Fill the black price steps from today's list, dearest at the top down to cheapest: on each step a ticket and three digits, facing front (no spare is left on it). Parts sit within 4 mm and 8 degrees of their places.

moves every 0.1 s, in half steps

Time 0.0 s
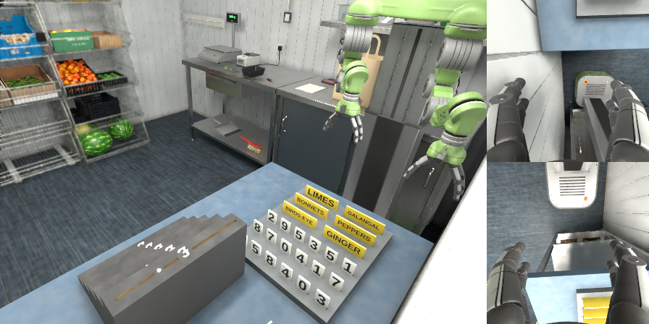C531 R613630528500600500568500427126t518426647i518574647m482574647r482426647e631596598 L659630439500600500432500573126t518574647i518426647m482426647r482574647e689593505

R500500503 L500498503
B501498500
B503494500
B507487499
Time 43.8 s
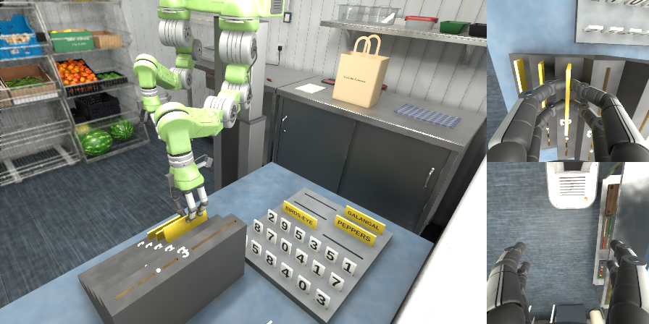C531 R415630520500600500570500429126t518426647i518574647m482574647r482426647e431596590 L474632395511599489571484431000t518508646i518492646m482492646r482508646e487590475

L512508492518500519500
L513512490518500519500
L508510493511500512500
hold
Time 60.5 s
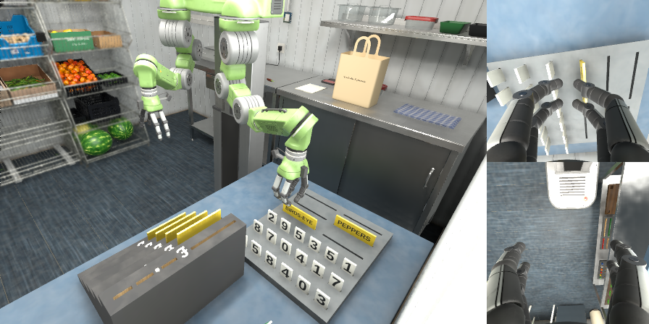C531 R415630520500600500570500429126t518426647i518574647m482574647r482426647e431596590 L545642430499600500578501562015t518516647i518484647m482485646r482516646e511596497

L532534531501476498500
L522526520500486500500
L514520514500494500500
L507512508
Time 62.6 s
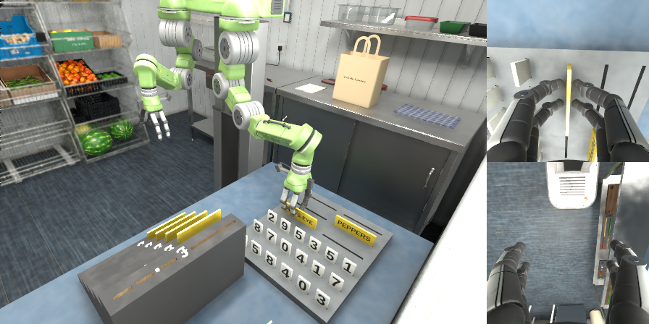C531 R415630520500600500570500429126t518426647i518574647m482574647r482426647e431596590 L551656434500600500570500572012t518514647i518486647m482486646r482514646e511602500

Lt500495500i500505500m500504500r500496500
Lt500495500i500505500
Lt500495500i500505500m500504500r500496500
Li500505500m500504500r500496500
Lt500500499i500501499m500505500r500496500
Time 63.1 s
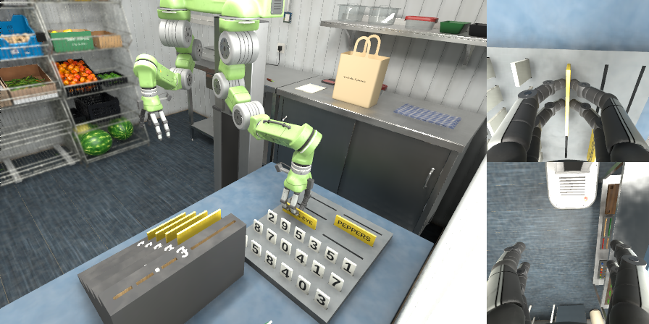C531 R415630520500600500570500429126t518426647i518574647m482574647r482426647e431596590 L551656434500600500570500572003t518509647i518490648m482490647r482510647e511602500

Lt500497499i500503499m500502500r500499500
Lt500490496i500512494m500510495r500490495
Lt500483492i500522489m500519489r500480489
Lt500480490i500527485m500525485r500475486
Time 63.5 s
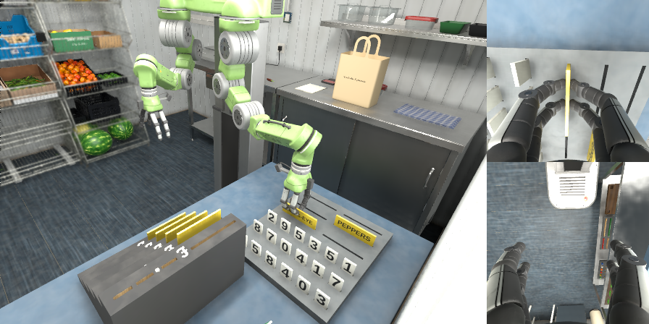C531 R415630520500600500570500429126t518426647i518574647m482574647r482426647e431596590 L551656434500600500570500572000t518508647i518491646m482491646r482508646e511602500

hold
L500498503500500500500t500482490r500477487
hold
hold
hold
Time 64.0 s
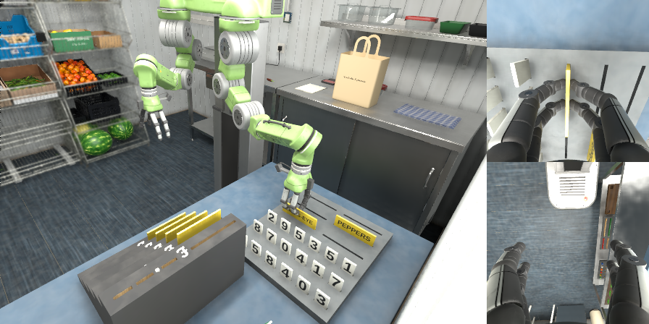C531 R415630520500600500570500429126t518426647i518574647m482574647r482426647e431596590 L551656434500600500570500572000t518508646i518492646m482492646r482508645e511602500

L499492502
L499484502
L499482502
L500482503
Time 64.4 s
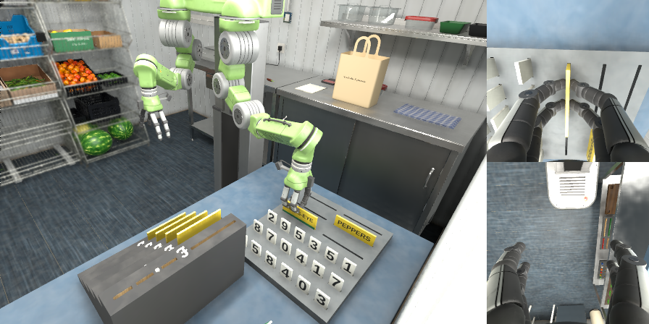C531 R415630520500600500570500429126t518426647i518574647m482574647r482426647e431596590 L551654434500600500570500572000t518507646i518492646m482492646r482508645e511601500

L500480503
L500480503
L499478502
L499476502
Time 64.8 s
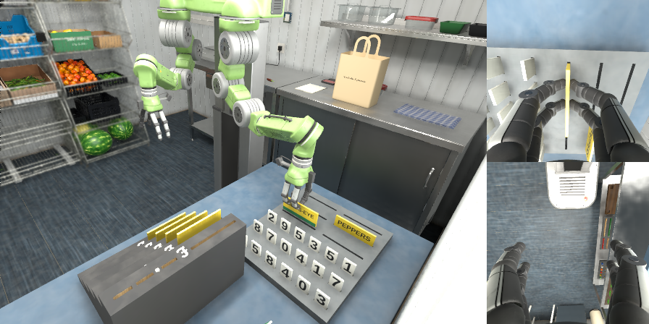C531 R415630520500600500570500429126t518426647i518574647m482574647r482426647e431596590 L551649434500600500570500572000t518507646i518492646m482492646r482508645e511599499

L500482503
hold
hold
hold
L494476482501508498500
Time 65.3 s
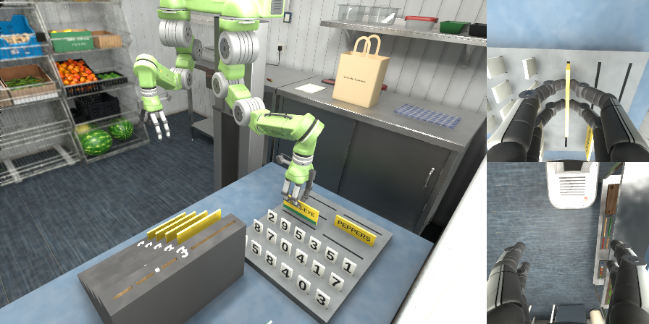C531 R415630520500600500570500429126t518426647i518574647m482574647r482426647e431596590 L551648434500600500570500572000t518507646i518492646m482492646r482508645e511598499

L487452464502518497500
L481438449504528495500
L475438442504536495500
L465436434503542492500
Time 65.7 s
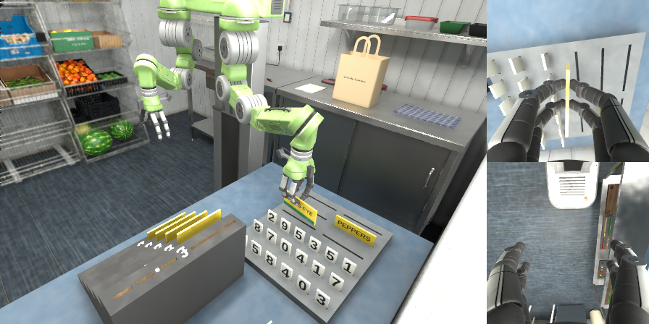C531 R415630520500600500570500429126t518426647i518574647m482574647r482426647e431596590 L547637424503600502582496557000t518507646i518492646m482492646r482508645e513592491

L459436432502546491500
L454438433502550491500
L450440432500554490500
L444442432500556490500
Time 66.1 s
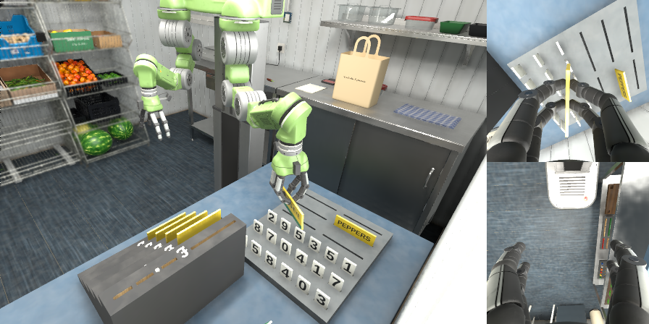C531 R415630520500600500570500429126t518426647i518574647m482574647r482426647e431596590 L538624409511599502596489524000t518507646i518492646m482492646r482508645e511585479

L437444435499556489500
L433448436497556488500e470466461
L430452440496554489500
L425456443495554491500
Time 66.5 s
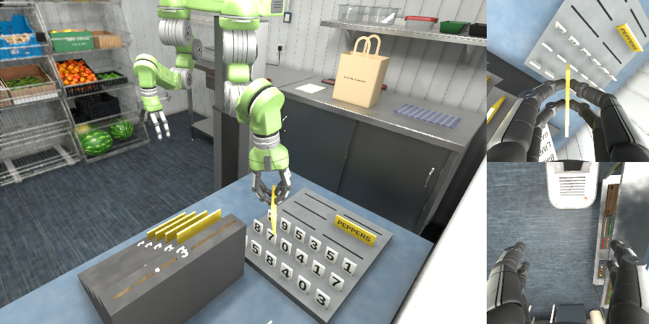C531 R415630520500600500570500429126t518426647i518574647m482574647r482426647e431596590 L525614395519598496597481484000t518507646i518492646m482492646r482508645e505578470

L420462447495554491500
L418468452495550491500
L417476457493546492500
L419486464494542495500
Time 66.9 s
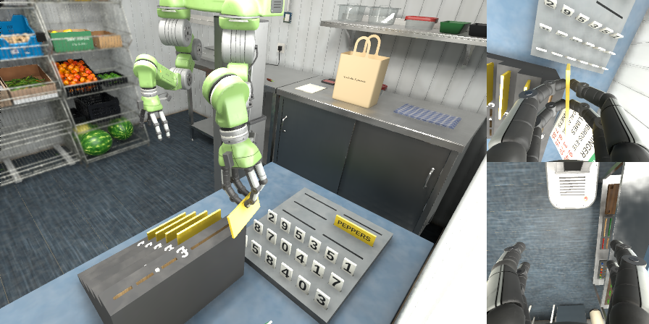C531 R415630520500600500570500429126t518426647i518574647m482574647r482426647e431596590 L507607383522596485583474450000t518507646i518492646m482492646r482508645e497577463

L426492471494536495500
L439500480495526496500
L457506486496518499500
L475512493497510500500
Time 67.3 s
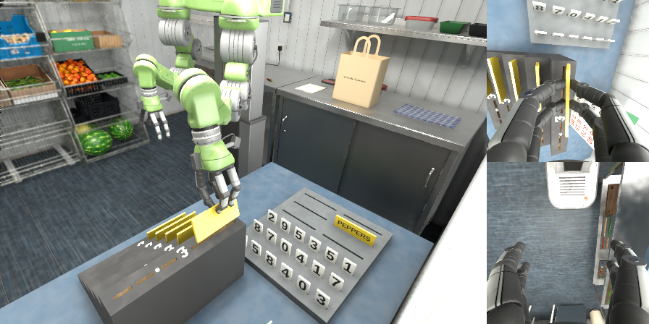C531 R415630520500600500570500429126t518426647i518574647m482574647r482426647e431596590 L494607377521595478570470435000t518507646i518492646m482492646r482508645e492579461

L487514497497504500500
L496508499
hold
hold
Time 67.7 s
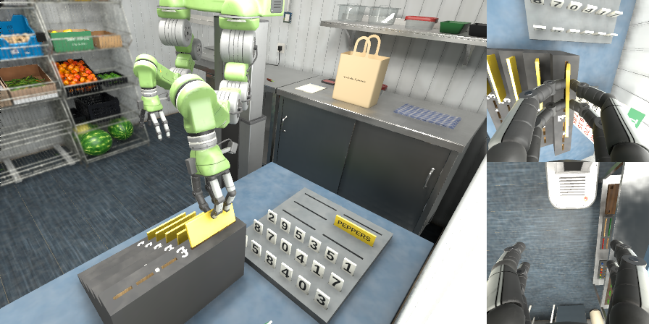C531 R415630520500600500570500429126t518426647i518574647m482574647r482426647e431596590 L493610376520595477569469434000t518507646i518492646m482492646r482508645e491580461

L499498504
hold
hold
hold
L501496506
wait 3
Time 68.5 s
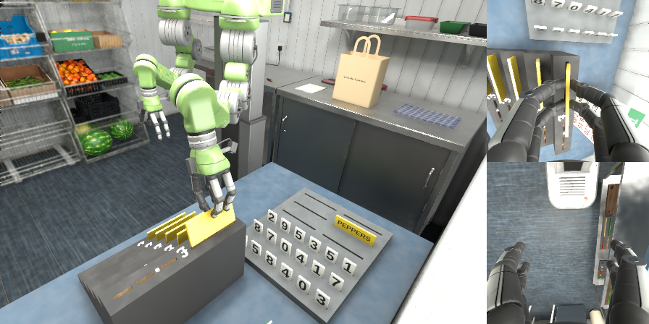C531 R415630520500600500570500429126t518426647i518574647m482574647r482426647e431596590 L493609376520595477569469434000t518507646i518492646m482492646r482508645e491580461

L502504501503502502500
L502510501506504502500
L503510502506502499500
L502506507505500497500
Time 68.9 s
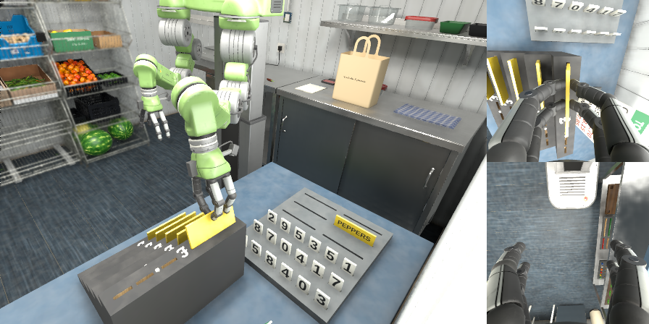C531 R415630520500600500570500429126t518426647i518574647m482574647r482426647e431596590 L493611376519596479568472432000t518507646i518492646m482492646r482508645e491580460

L501500508506500499500
L498498506505500504500
L502498501508500509500
L507498498513500513500
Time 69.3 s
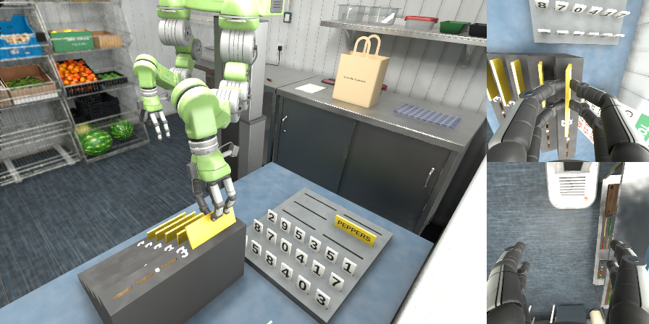C531 R415630520500600500570500429126t518426647i518574647m482574647r482426647e431596590 L493612377517597484568476431000t518507646i518492646m482492646r482508645e492578459

L509498495516500515500
L509502495518500517500
L512508492518500519500
L512512492518500519500
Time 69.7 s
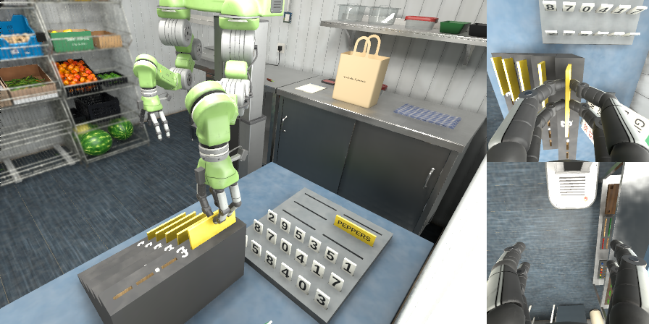C531 R415630520500600500570500429126t518426647i518574647m482574647r482426647e431596590 L494613375505600496570494429000t518507646i518492646m482492646r482508645e496570452

L507510495513500513500
L503502500
Lt500483491r500478488
hold
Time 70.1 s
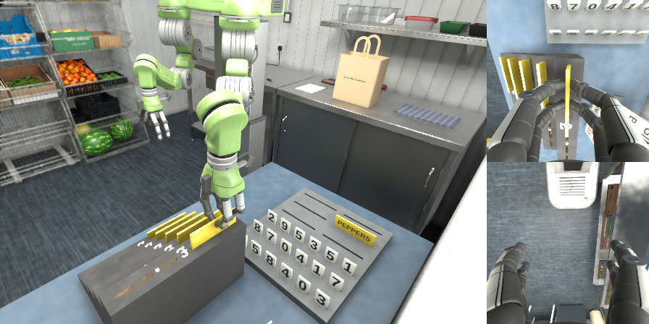C531 R415630520500600500570500429126t518426647i518574647m482574647r482426647e431596590 L495614374499600502570502429000t518507646i518492646m482492646r482508645e498566449

Lt500487494i500520490m500519491r500483492
Lt500495498i500507497m500507497r500494498
Lt500501500i500499500m500499500r500501500
Lt500501500i500499500m500499500
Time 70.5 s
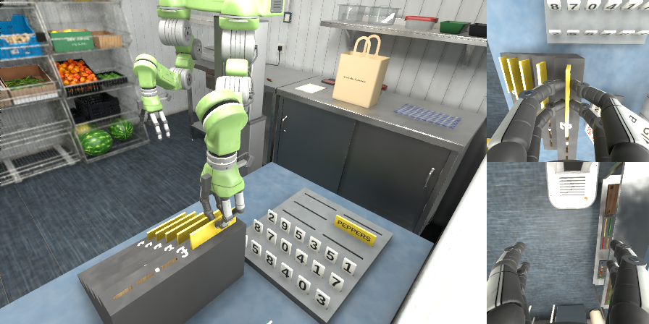C531 R415630520500600500570500429126t518426647i518574647m482574647r482426647e431596590 L495614374500600502570502429002t518508647i518490647m482491646r482509646e498566449

Lt500502500i500499500m500499500r500502500
Lt500502500i500498500m500498500r500502500
L499498504t500502499
hold
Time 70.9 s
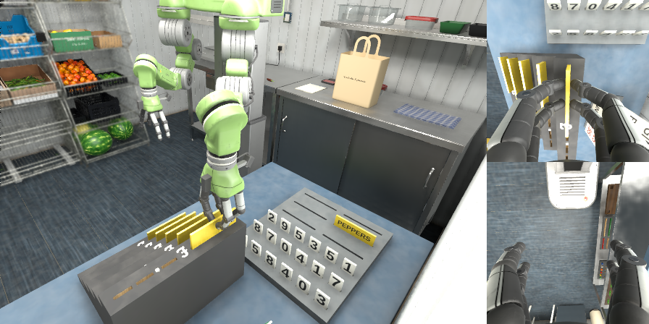C531 R415630520500600500570500429126t518426647i518574647m482574647r482426647e431596590 L495614374500600502570502429007t518511646i518488647m482488646r482511646e498567449

Lt500502500i500498500m500498500r500502500
L499492504t500503501i500498500m500498500
L501486506t500504501i500497500m500497500r500503501
L508468509500496500500t500503500i500497500m500497500r500503501
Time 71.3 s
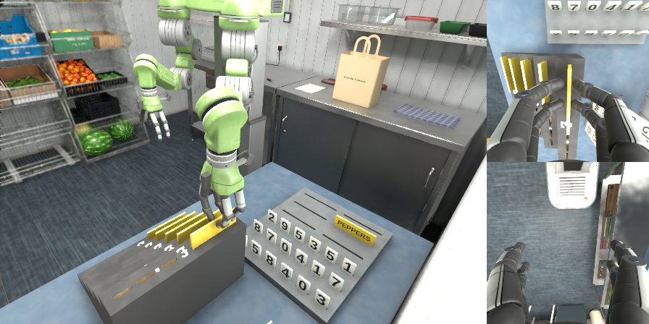C531 R415630520500600500570500429126t518426647i518574647m482574647r482426647e431596590 L495613374500600502570502429013t518515647i518486647m482486646r482513646e498566449

L522454517500492500500
L548460533499480502500r500502500
L572480547500470500500
L586498553500466500500e537516540
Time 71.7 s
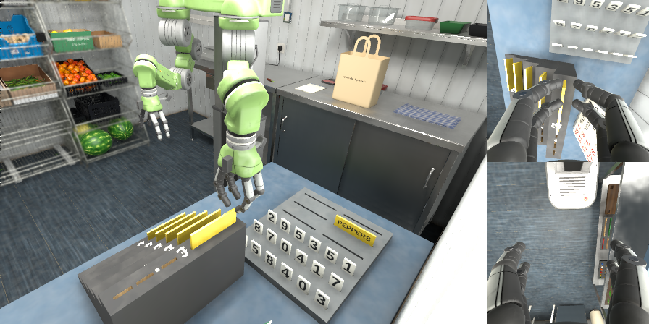C531 R415630520500600500570500429126t518426647i518574647m482574647r482426647e431596590 L506606381499600501581501441015t518516646i518484647m482484646r482515647e502563454

L586508553500464500500
L583516550501462498500
L578518547501462498500
L575522544501462498500
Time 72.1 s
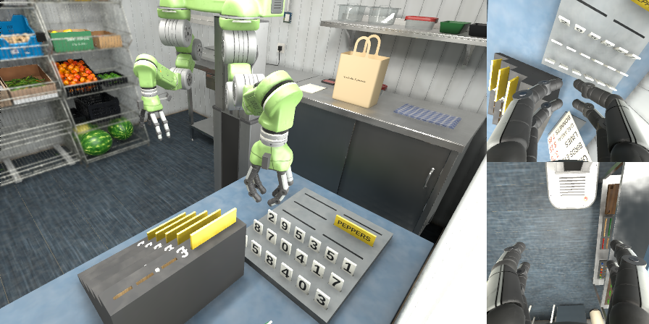C531 R415630520500600500570500429126t518426647i518574647m482574647r482426647e431596590 L524610391499600500594501466016t518516646i518484647m482484646r482516646e509567463

L573524543501462498500
L572526542500462500500
L572526542500462500500
L573526540500462500500
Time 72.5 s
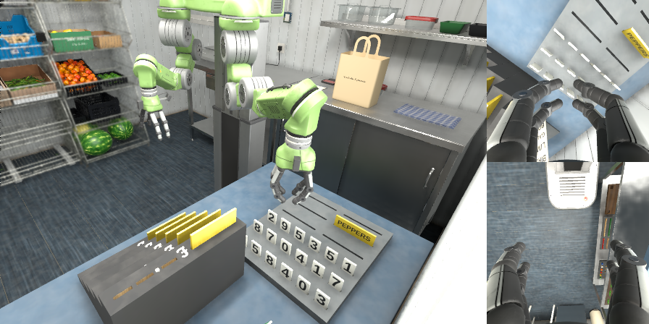C531 R415630520500600500570500429126t518426647i518574647m482574647r482426647e431596590 L539616400499600500600501493016t518516646i518484647m482484646r482516646e515571470

L573528540501464498500
L571532539501464498500
L573532540501462498500
L576534540500462500500e528526517
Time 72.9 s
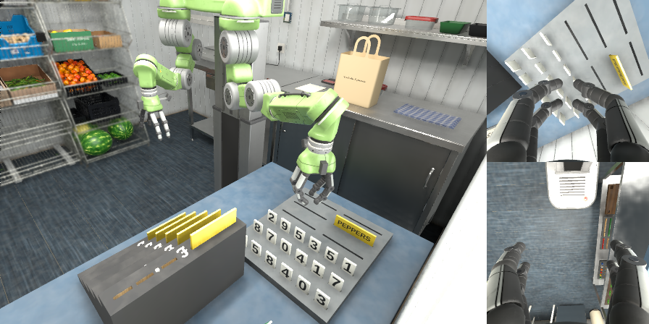C531 R415630520500600500570500429126t518426647i518574647m482574647r482426647e431596590 L555623408499600501598501521016t518516646i518484647m482484646r482516646e521574474

L576536540498462499500
L580540541500462497500
L583540540500464497500
L577542538500470500500
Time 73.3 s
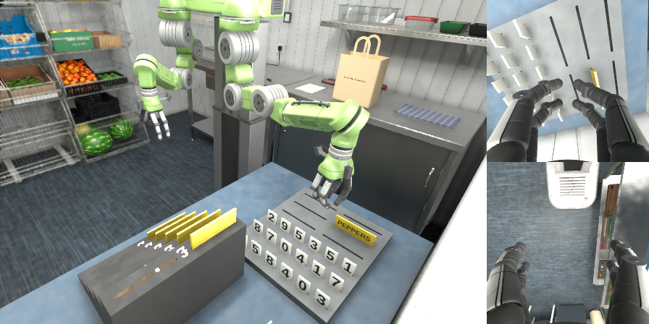C531 R415630520500600500570500429126t518426647i518574647m482574647r482426647e431596590 L572632416499600500589501546016t518516646i518484647m482484646r482516646e527580478

L566536532500478500500
L538520520
L512506507500496497500
hold
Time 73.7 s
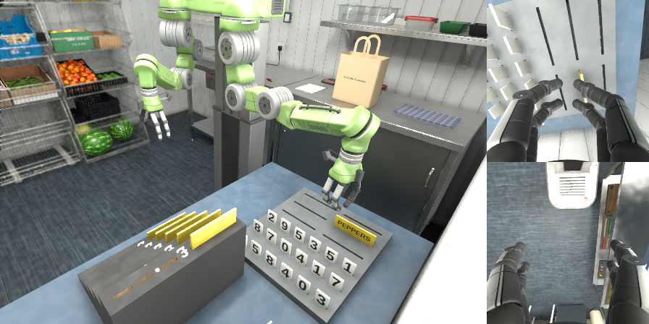C531 R415630520500600500570500429126t518426647i518574647m482574647r482426647e431596590 L579636419499600500585500553016t518516646i518484647m482484646r482516646e531582479

hold
hold
hold
hold
L500498500
